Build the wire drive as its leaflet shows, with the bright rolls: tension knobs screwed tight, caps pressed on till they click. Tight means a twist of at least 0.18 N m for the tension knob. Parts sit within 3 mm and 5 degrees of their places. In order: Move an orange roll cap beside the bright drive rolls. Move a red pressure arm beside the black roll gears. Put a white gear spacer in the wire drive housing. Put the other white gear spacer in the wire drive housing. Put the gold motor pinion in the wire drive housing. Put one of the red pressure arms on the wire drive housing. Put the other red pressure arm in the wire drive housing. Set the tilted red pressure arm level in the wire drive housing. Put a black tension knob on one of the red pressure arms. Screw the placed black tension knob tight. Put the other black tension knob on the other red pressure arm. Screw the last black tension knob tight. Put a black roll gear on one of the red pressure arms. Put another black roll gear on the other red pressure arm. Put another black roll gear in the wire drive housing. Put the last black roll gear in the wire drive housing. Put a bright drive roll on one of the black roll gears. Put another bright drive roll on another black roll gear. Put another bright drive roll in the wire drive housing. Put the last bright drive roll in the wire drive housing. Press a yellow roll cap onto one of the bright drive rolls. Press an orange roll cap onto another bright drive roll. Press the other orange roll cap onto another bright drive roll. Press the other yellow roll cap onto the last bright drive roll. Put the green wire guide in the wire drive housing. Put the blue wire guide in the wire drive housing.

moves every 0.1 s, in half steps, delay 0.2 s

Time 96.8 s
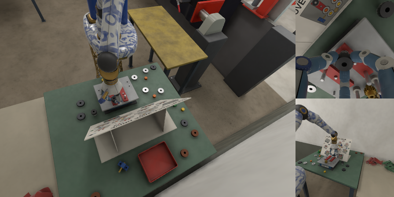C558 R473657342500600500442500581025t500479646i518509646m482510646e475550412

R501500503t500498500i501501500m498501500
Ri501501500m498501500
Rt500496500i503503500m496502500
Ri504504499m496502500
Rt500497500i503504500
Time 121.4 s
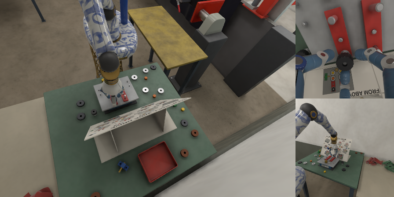C558 R473658342500600500597500476039t500472646i524513646m476514647e447550406

R500500500502390501500
R500500500502390501500
R500500500501390503500
R500500500500390500500e466516492
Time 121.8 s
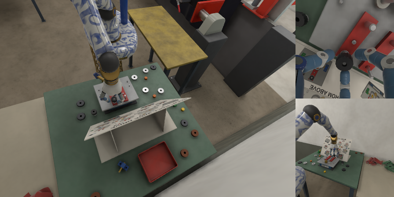C558 R473658342500600501583499555039t500472646i524513646m476514647e441552404

R500500500500418500500
R500500500500464500500
hold
R500500500500500500500m501499499
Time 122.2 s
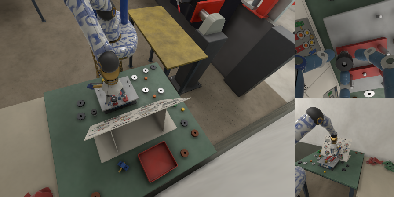C558 R473658342500600500530500595039t500472646i524513646m476514647e434555403

Rt500504500i496498500m505497499
Rm505497500
Rt500504500i496498500
Rt500504500i496498500m504497500
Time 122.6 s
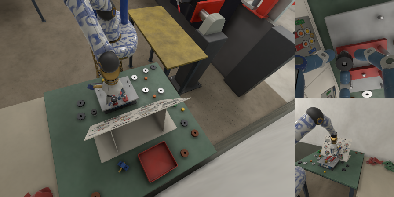C558 R473658342500600500530500595035t500474646i523513646m479513646e434555403

Rt500504501i496498501m500499500
Rt500504500i496498500
Rt500501500i499500500m502499500
Rt500508496i490494494m512493494
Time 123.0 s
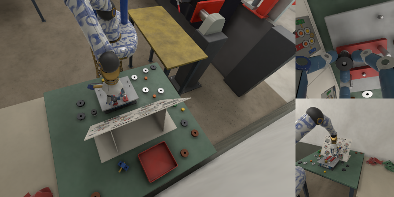C558 R473658342500600500530500595028t500478647i519511647m481511647e434555403

Rt500513494i484490491m519489490
Rt500515492i482489489m521488488
R500500500500528500500t500514493m520488489
R500498500498574499500
R500498500498602499500
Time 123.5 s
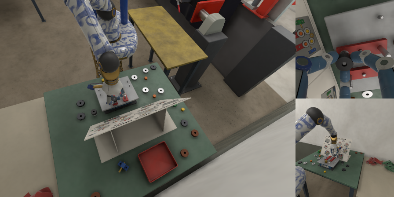C558 R473658342500600500533500595024t500480646i517510646m483511646e434555403

R499498502498610499500t500516492i479490488m520486487
R499498502498612499500t500518491i476489486m522485485
R499498502499612497500t500520490i474488484m525483483
R499498502499610497500
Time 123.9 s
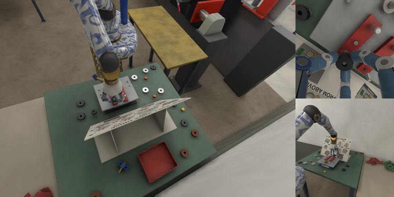C558 R473658342500600500593500538023t500480646i517509646m483511646e442552405

R499498502498610499500
R499496502500610500500
R499496502498610499500
R499496502498612499500
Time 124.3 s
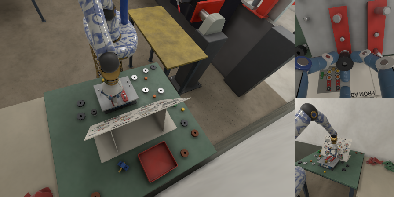C558 R473658342500600500591500457023t500481646i517509646m483511646e448550406

R499496502499612497500e520496505
R499496502499610497500
R499496502498610499500
R499496502500610500500m524482483
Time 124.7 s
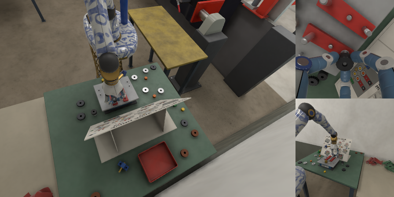C558 R473658342501600500539500408023t500481646i517509646m484511646e453549407

R499496502498612499500
R499496502498612499500
R501496503498610499500
R501496503500610500500
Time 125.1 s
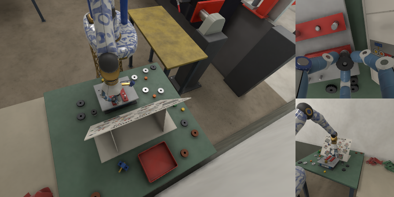C558 R473658342500600500458500409023t500481646i517509646m484511646e459548408

R501496503500610500500
R501496503498610499500
R501496503498612499500
R501496503500604500500i473488483m523481483
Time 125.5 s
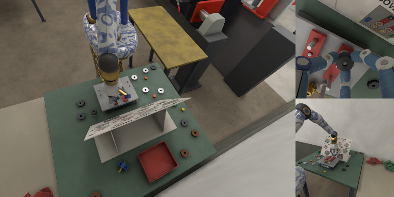C558 R473658342500600500405500469023t500481646i517509646m484511646e465549409

R501496503500590500500
R501496503500578500500
R501496503500570500500
R501496503500562500500
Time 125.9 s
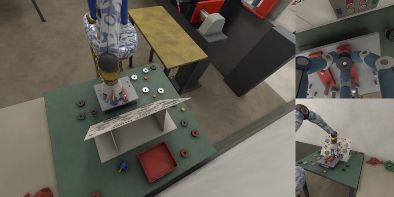C558 R473658342500600500409500541023t500481646i518509646m484511646e471549411

R501496503500556500500i471491483m521480484
R501496503500548500500
R499496502500542500500i470494483m519478484
R499496502500536500500
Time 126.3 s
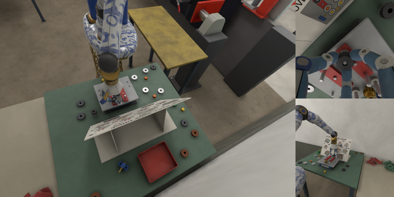C558 R473658342500600500435500576023t500481646i519506646m486512646e475550411

R499496502500530500500i469495483m517476484
R499496502500522500500e499498502
R501496503500518500500i468496483m517475484
R498496503500512500500
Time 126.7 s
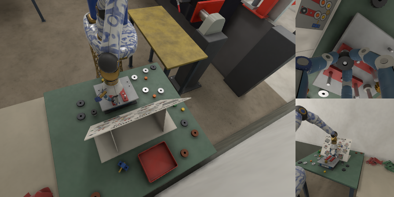C558 R473658342500600500455500589023t500481646i520506646m487513646e477551411

Rt501519490i467498483m516474484
R499496502500504500500
hold
Rt501519491i468497483m517475484
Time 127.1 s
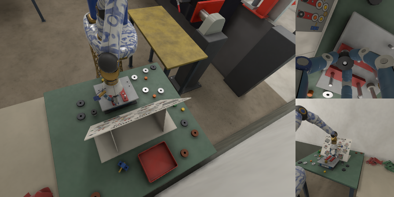C558 R473658342500600500461500592023t500480646i519506646m487513646e477551412

Rt500509496i484497493m510489494
Rt500499500i500500501m501500500
Ri501501500m499500500
R499498502t500499500m498500500
Rt500499499i501502499m498500499
Rt500498499i502502499m497501499
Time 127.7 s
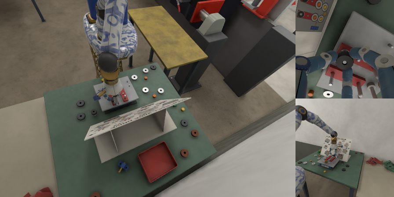C558 R473658342500600500462500592028t500477646i522506646m485514646e477551412

Ri502502500m497501500
Rt500498500
R500492500t500499500
R500480500i500503500m496500500
R499464502t500496501i502505501m493501501
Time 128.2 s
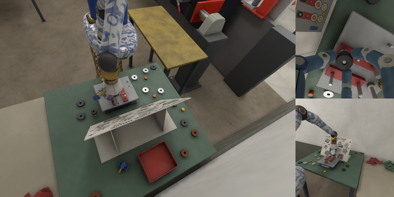C558 R473658342500600500462500593032t500475646i524508646m483515646e477551412

R499450502500498500500i502506501
R495454497500488500500m495500501
R486470492500474500500
R478488490502456501500t500499500
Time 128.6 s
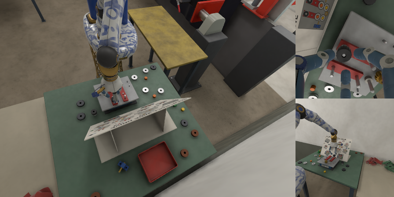C558 R473651342500600500462500592039t500472646i525512647m477515647e476548415

R477500489502440501500
R475506488500432500500
R475510488500428500500
R475510488500426500500
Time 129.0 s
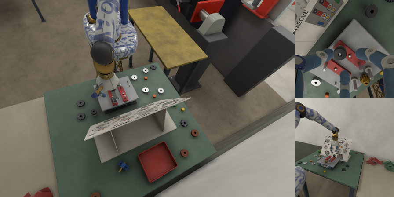C558 R469647340500600500435500576042t500471647i525514647m475515647e472547414

R476512486500426500500
R475512488499426502500
R475514488499424502500
R477514489500424500500
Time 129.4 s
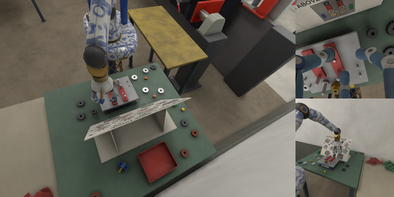C558 R464650337500600500405500531043t500471647i525514647m475514647e466548410

R477514489500426500500
R475514488500426500500
R478516487500426500500
R478516487500426500500
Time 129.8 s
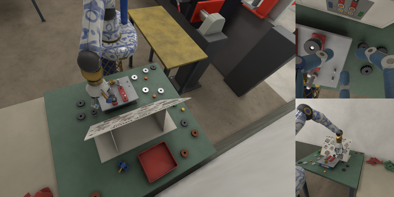C558 R458653335500600500403500475043t500471647i525514647m475514647e461550407

R477514489500426500500
R477514489499426502500
R477516489501430503500
R480516491502438501500
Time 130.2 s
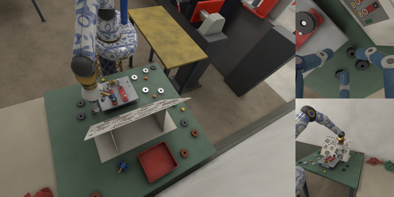C558 R453656332501600500431501427043t500471647i525514647m475514647e455552404

R482514492500448500500
R483512493500464500500
R485510494500478500500e479510492
R491508495500490500500
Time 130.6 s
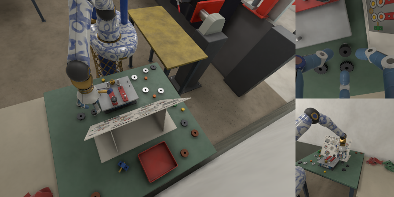C558 R448660330500600500475500403043t500471647i525514647m475514647e449555401

hold
hold
R500500500500498500500
R500510500500494500500
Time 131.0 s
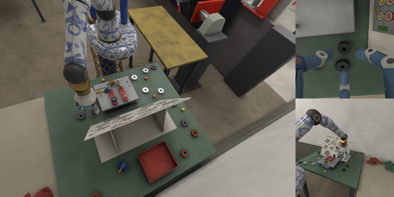C558 R447661329500600500482500402043t500471647i525514647m475514647e447556400

R502524501500490500500
R503536502500486500500
R502542504500486500500
R501540503
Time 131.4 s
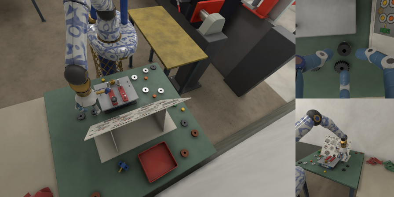C558 R447664329500600500486500401043t500471647i525514647m475514647e446557399

R500532500t500503500i497498500m503498500
R500522500t500505500i495497500m505497500
R500512500t500505500i495497500m505497500
Rt500505500i494497500m505497500
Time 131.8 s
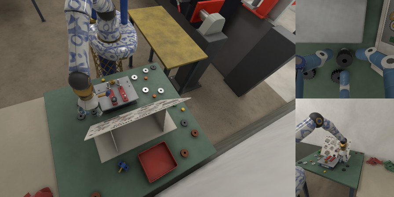C558 R447672330500600500492500400042t500471647i525514647m475514647e446561396

Rt500505500m504498500
R500500500t500502499i496498498m504498498
Rt500505498i492496496m509495496
Rt500509496i487493494m513493494
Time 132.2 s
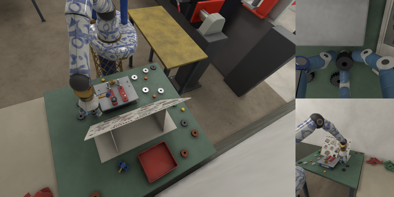C558 R447674330500600500492500400028t500478647i519511647m481511647e446562396

Rt500512495i484491492m516491492
R500498500t500512495
R500488500
R502476501500496500500
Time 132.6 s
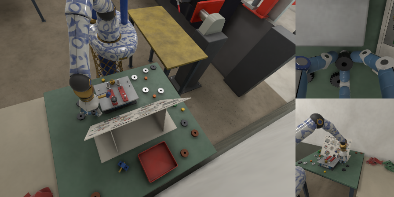C558 R447674330500600500492500400024t500479646i517509646m483510646e446562396

R502462501500484500500
R502450501500470500500
R503450502500452500500
R506454506502438501500
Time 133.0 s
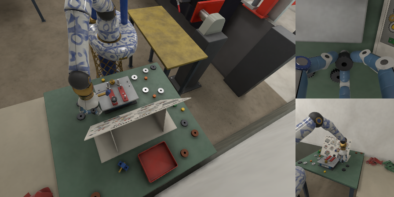C558 R447668330500600500500500400024t500479646i517509646m483510646e445558399

R510456506502430501500
R512458507502428501500
R516460509502426501500
R522462510502426501500m514490492
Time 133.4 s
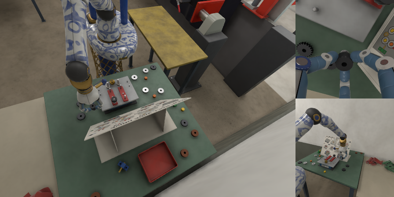C558 R449659330500600500539500408024t500479646i517509646m483510646e443555402

R525466512502428501500
R527470513502428501500
R530474515502428501500
R535476516500426500500
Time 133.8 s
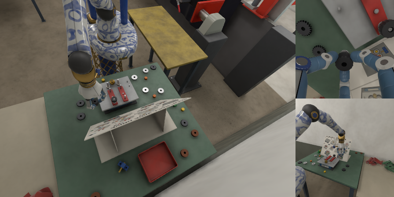C558 R453651332500600500582500442024t500479646i517509646m483510646e442551405

R538482518500426500500
R537486519502428501500
R540490519502428501500e493496505
R540494519502428501500
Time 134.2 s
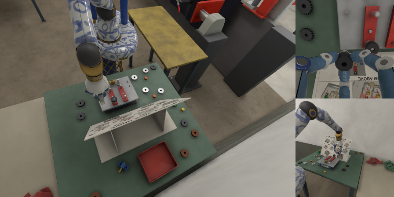C558 R460646336500600499600500494024t500479646i517509646m483509646e441548409

R539498520502428501500
R542500520502426501500
R542502520503426499500
R540504519503428499500
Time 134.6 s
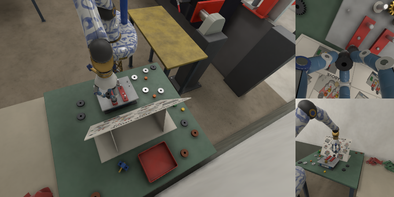C558 R470644341500600500585500553024t500479646i517509646m483509646e440547409

R538504518500430500500
R538506518500434500500
R537508517500444500500
R535510516500456500500
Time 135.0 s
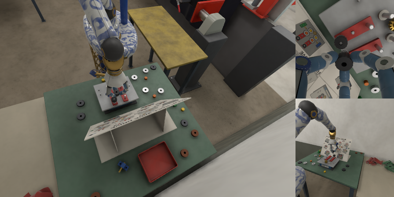C558 R479645345500600500546500589024t500479646i517509646m483509646e440548409

R529510514500474500500
R519506511500488500500
R510502506
hold
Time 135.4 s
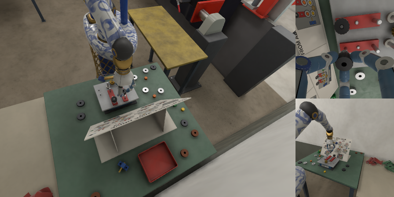C558 R485647348500600500520500598024t500479646i517509646m483509646e441549408

hold
hold
R500506500
R502512501
R502514501
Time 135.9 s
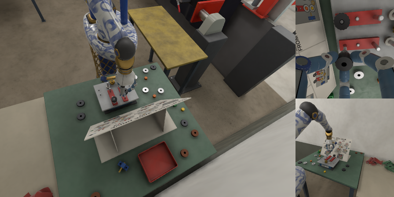C558 R487647348500600500519500598024t500479646i517509646m483509646e442549407

R500516500
R500524500
R500530500t500513495
R500526500
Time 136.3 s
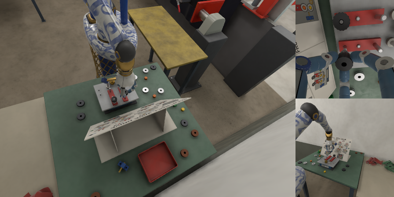C558 R487651348500600500519500598024t500479646i517509646m483509646e442551406

R500518500
R500512500500498500500
R500508500
R500504500
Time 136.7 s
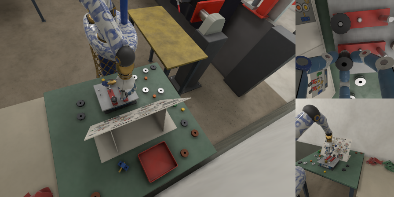C558 R487656349500600500519500598024t500479646i517509646m483510646e442552404

hold
hold
R502500501498546499500
R502500501499592497500
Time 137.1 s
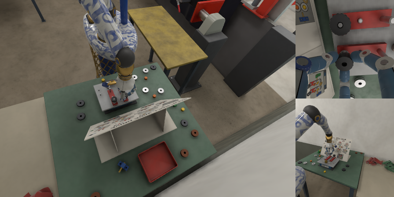C558 R487657349500600500518500598024t500480646i517509646m483510646e442552404

R502500501499610497500t500512494m513490493
R500500500498610499500
R500500500498610499500
R502500501499610497500
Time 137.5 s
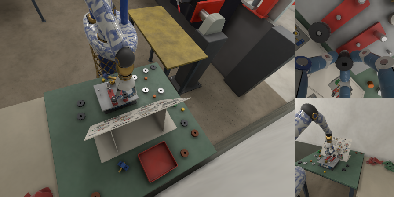C558 R487657349500600500574500568024t500479646i518509646m483510646e446550406

R502498501499610497500
R500498500501610498500i485494493m513490493
R500498500499612497500
R502498501498610499500
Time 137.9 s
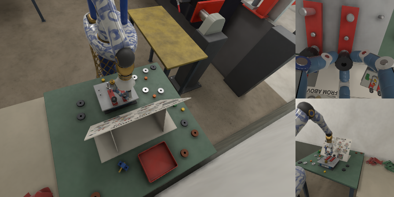C558 R487657348500600500598500482024t500479646i517509646m482509646e455548409

R501498503498610499500
R501498503499610497500e519496507
R501498503499610497500
R501498503501610498500i487492493m515490492
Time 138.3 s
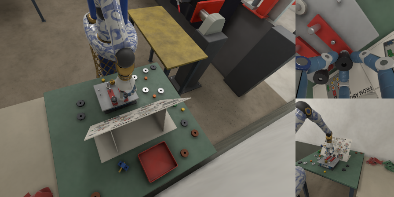C558 R487657348500600500553500415024t500480646i516510646m482509647e460547411

R501498503501610498500
R501498503500610500500
R502498504498610499500
R502498504499610497500
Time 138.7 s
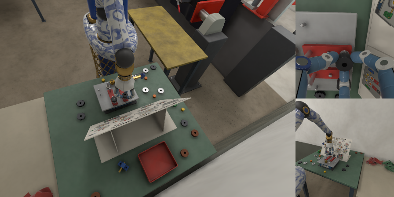C558 R487657348500600500483500401024t500480645i516510646m482510647e464546412

R502498504499610497500
R502498504500610500500i486490492
R502498504500610500500
R502498504501610498500
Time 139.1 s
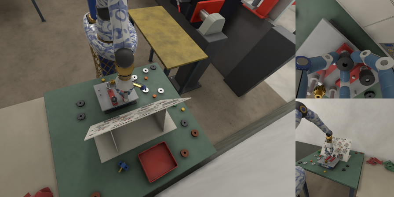C558 R486657348500600500411500454024t500481645i517510646m483511646e472546414

R502498504499610497500
R503498502499610497500
R503498502501610498500i483492492m512487492
R503500502500602500500t500508496i487494494m509491494
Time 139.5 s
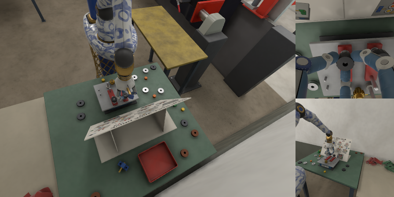C558 R486657348500600500403500525024t500481645i518509646m484511646e476547416

R502498504500564500500t500503499i495498499m503497499
R502498504500524500500t500499500i501500500m500501500
Ri500501500m498501500
Rt500499499i501501499m498501500
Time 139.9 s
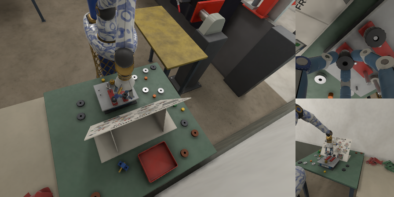C558 R486657348500600500434501575025t500479646i520509647m484511646e481548417

R502500501t500498499i501502499m497501500
Rt500495500i503503499m494503500
Rt500495501i503504499m494502500
R500500500500474500500i502503500
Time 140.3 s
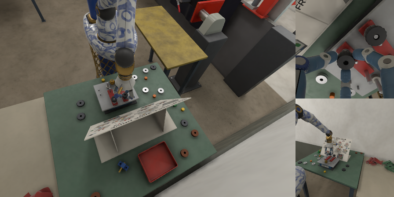C558 R487657348500600500434500575031t500477645i523511647m482513646e482548417

R500500500502430501500i500501500
R497498501502400501500
R498498499500392500500
R500500500500390500500
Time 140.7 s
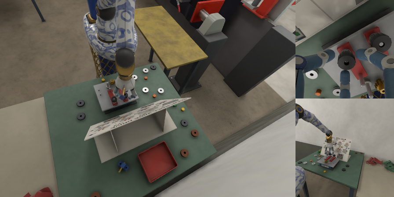C558 R487657349500600500408500540039t500473646i524514646m476514646e478548416

R500500500500390500500
R498498499500390500500
R498498499499390502500e466496492
R500498500499390502500
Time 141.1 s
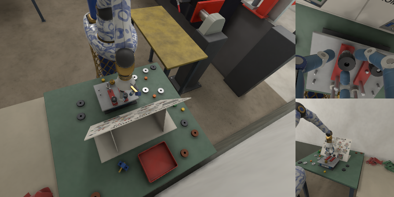C558 R487657349500600500405500469039t500473646i524514646m476514646e474547415

R500500500502390501500
R500500500502390501500
R498500499502390501500
R498498499502390501500
